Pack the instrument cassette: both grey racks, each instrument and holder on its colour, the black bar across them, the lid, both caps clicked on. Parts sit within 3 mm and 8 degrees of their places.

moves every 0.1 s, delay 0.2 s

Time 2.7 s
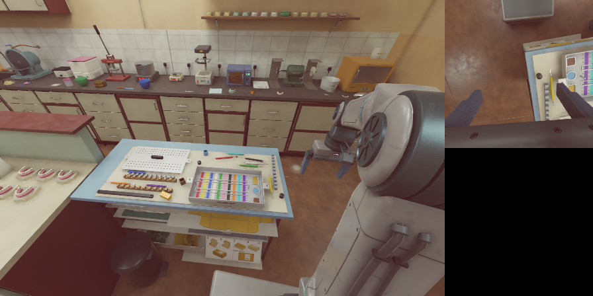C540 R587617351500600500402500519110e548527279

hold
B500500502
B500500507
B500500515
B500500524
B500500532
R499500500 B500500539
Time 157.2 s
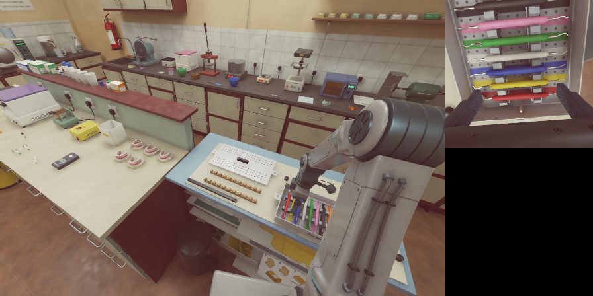C540 R581668356501600501453501412110e566540303

R470486506500500500460
R461490508500500500460
R450494509499500500463
R444495510
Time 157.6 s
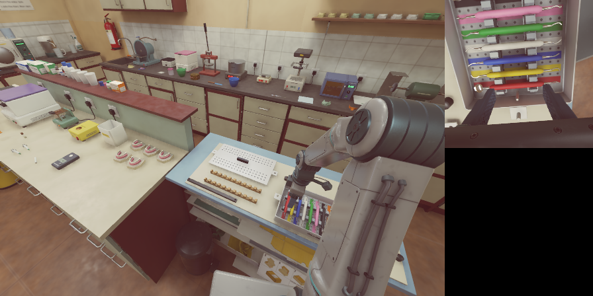C540 R572663358501600501453501412050e560538302

R440496511
R440498512
R440500512
R440502511
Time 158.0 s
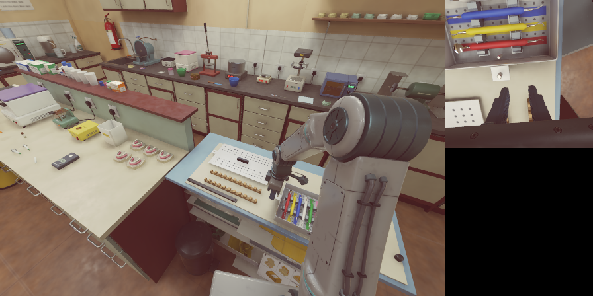C540 R550662362501600500453501412028e550538304

R441505511
R442509511
R447516511e471515519
R454522509e472517520
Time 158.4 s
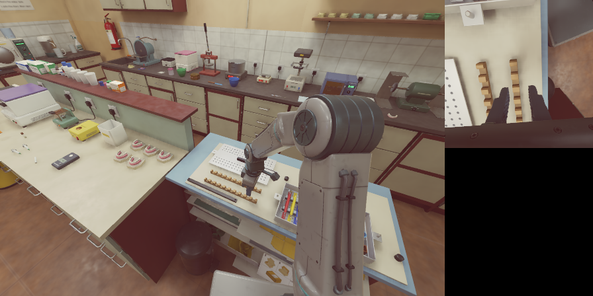C540 R526663367501600500453501412028e539541310

R465521506
R476515504
R488507503
hold
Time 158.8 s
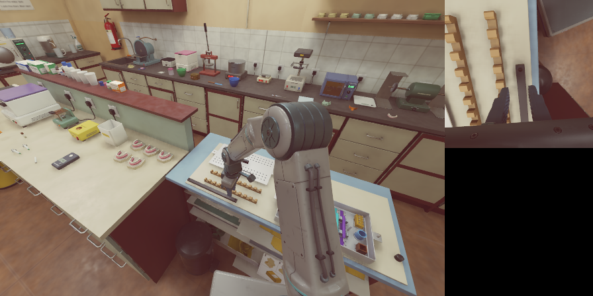C540 R509671370501600500453500412028e530547316

hold
hold
hold
R497505502
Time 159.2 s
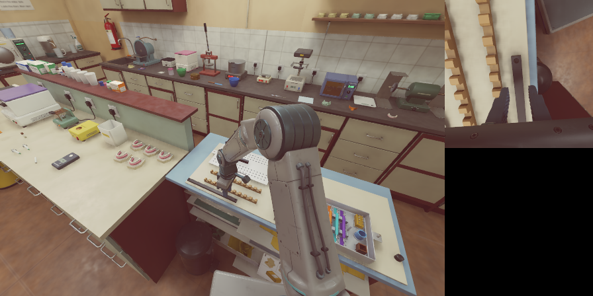C540 R507672371501600500453501412028e529548317

R494510503
R495510503
R498506501
R501508500
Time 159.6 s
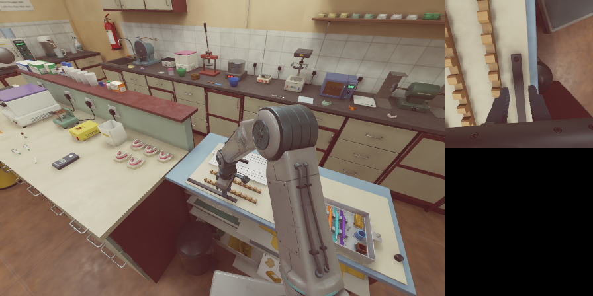C540 R505674372501600500453501412028e528550319

R501513500
R500513500
R500509500
R500504500
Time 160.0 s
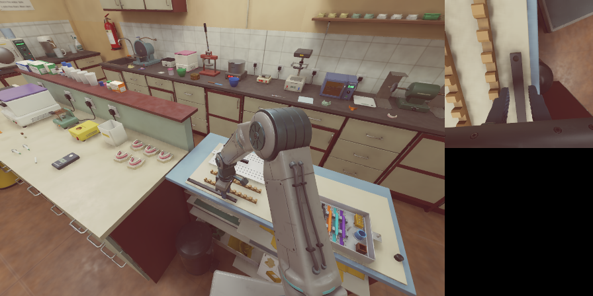C540 R505678372501600500453501412028e527552321

R500502500500500500472
hold
hold
hold
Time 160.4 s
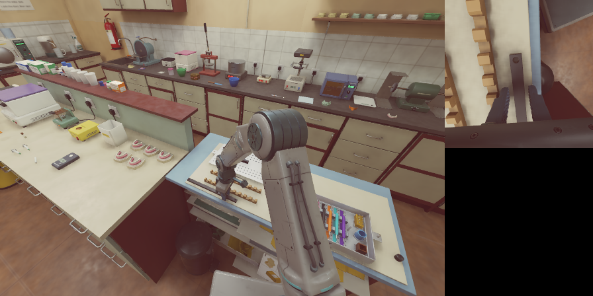C540 R505680372501600500453501412015e527553322

R500499500
R500493500
R500486500
R500476500
R502469499
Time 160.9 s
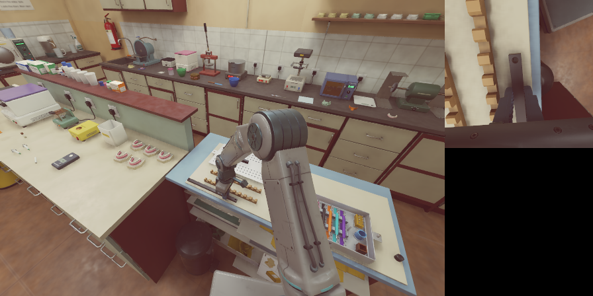C540 R505679372501600500453501412015e527552320

R508467497
R517470494
R529480491
R540490488
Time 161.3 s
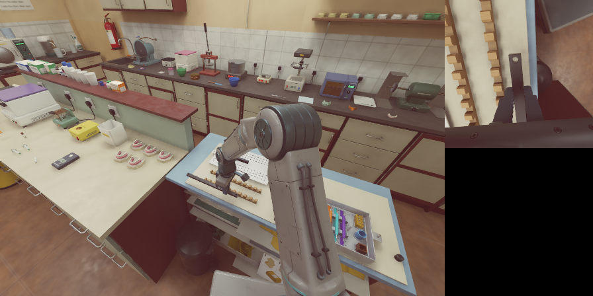C540 R507667371501600500453501412015e531545313

R551496484
R558496482
R562495481
R562496481
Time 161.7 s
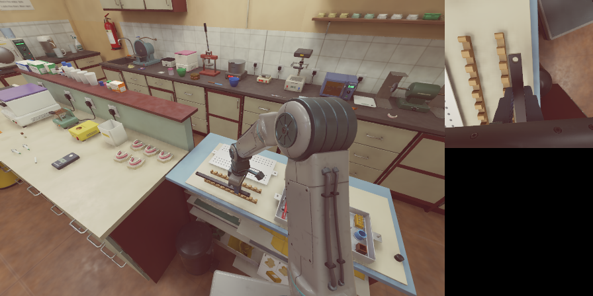C540 R524663366501600500453500412015e541539307

R561497481
R561498481
R562499481
R562500481
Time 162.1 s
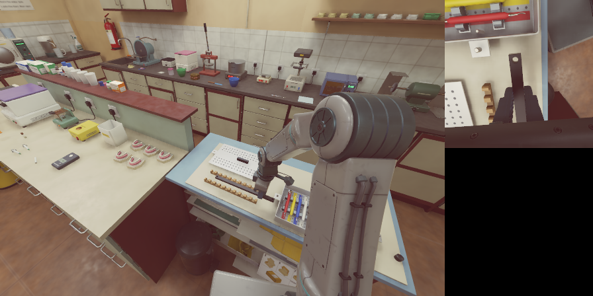C540 R549661358501600500453500412015e551536300

R561500481
R561501481500500500500
R562502481
R562503481
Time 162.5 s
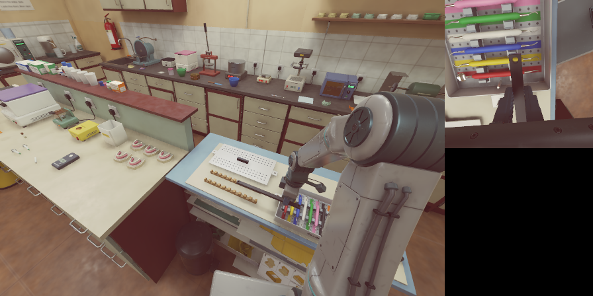C540 R573661350501600500453500412015e561535295

R561503481
R560504482
R555504484
R547505485
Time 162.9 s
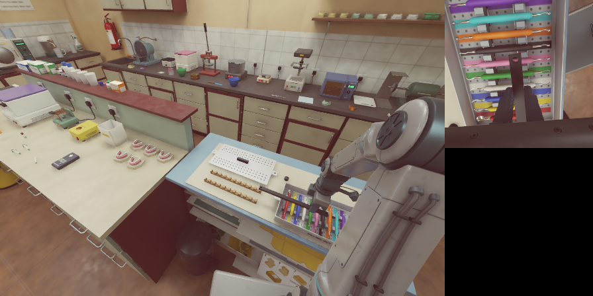C540 R598662342500600500453500412015e572537292

R535508489
R525512492e515509505
R513514496e510508507
R504511499e506506506
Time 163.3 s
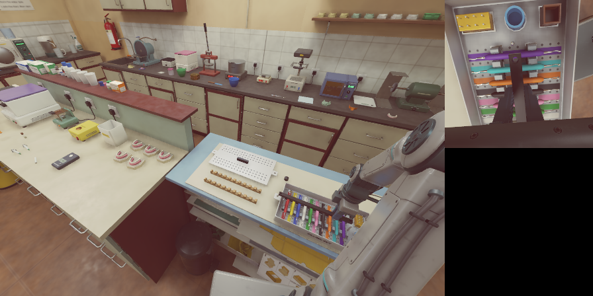C540 R616665336500600500453500412015e581540292

R500506500e503503503
Re501501502
hold
hold
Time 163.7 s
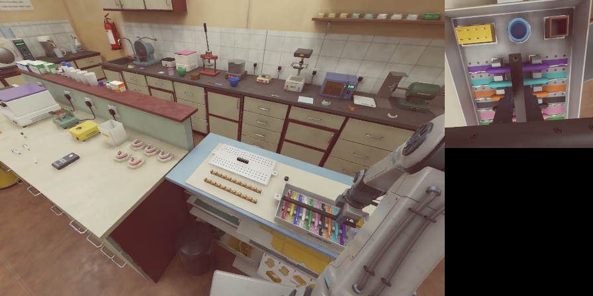C540 R618669336501600500453500412015e583542294

hold
R499501500
R500503500
R500505500
R500506501
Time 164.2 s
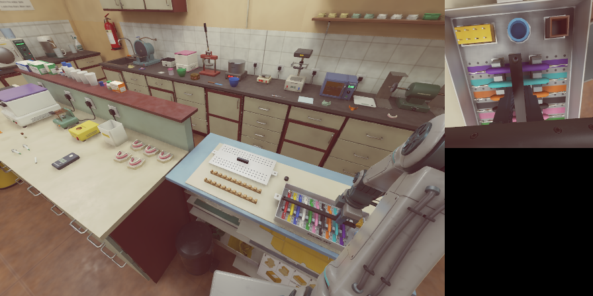C540 R618670336501600500453500412015e583542294

R500506501
R500506500
R500506500
R500506500500501501500
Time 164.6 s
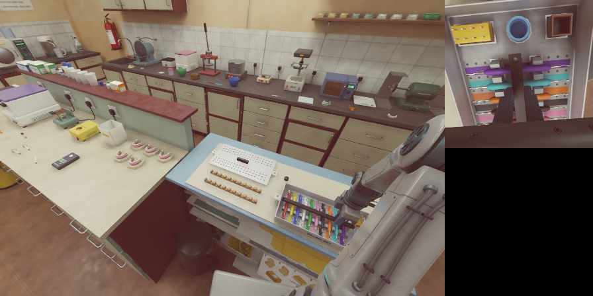C540 R618672336501600500453500412015e584543296

R500504500
R500502500
hold
hold
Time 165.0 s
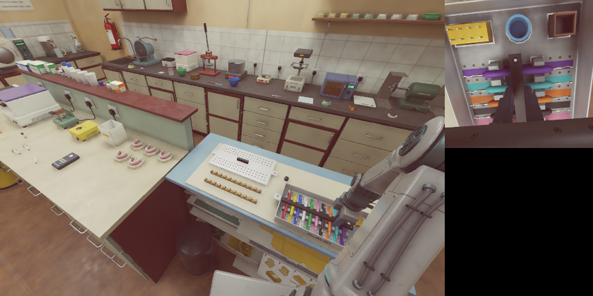C540 R618674336500600499452500412015e585544296

R500501500500500500510
R500501500500500500509
hold
hold
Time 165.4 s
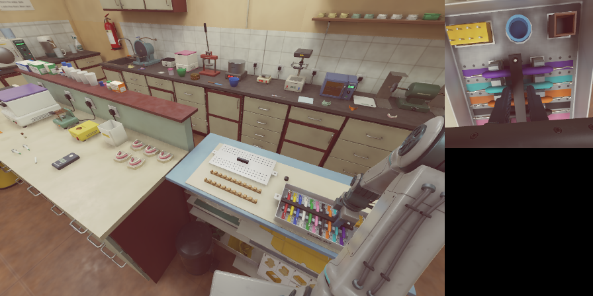C540 R618674336501600499452500412024e585544297

R500496500
R500489500
R496485503
R490485509
R482488519
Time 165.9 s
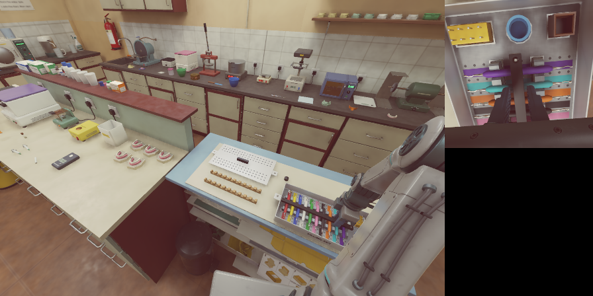C540 R618672336500600500452500412024e583543295

R473491529
R464494538500500500510
R457496545
R454496549
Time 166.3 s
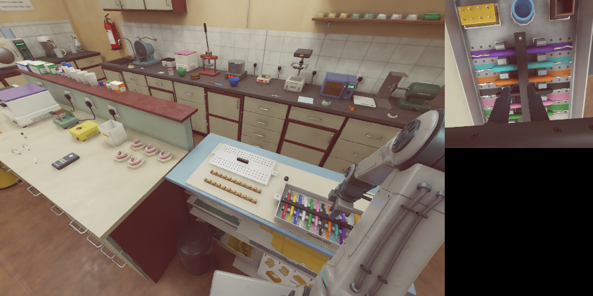C540 R610667345500600500452500412027e577542299

R452496550
R452496550
R452497550
R452497550
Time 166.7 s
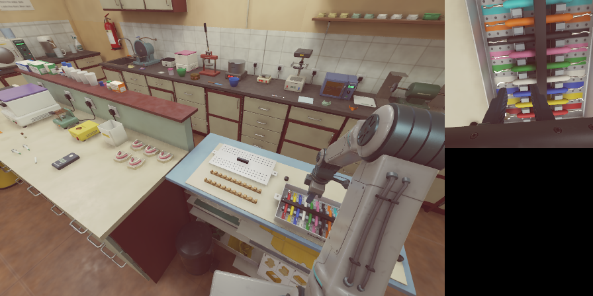C540 R591665364501600499452500412034e568545308

R452498550
R453499550
R453500551
R453501551
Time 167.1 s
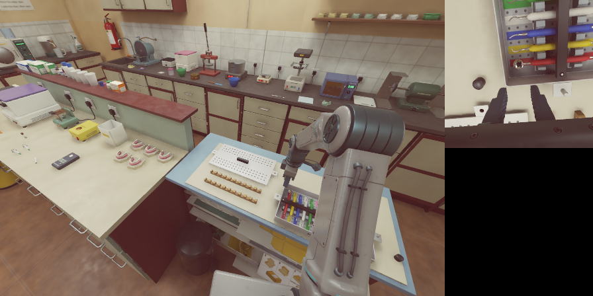C540 R572664385501600500452500412034e560551320

R453502550
R453503550
R453503550
R455503547
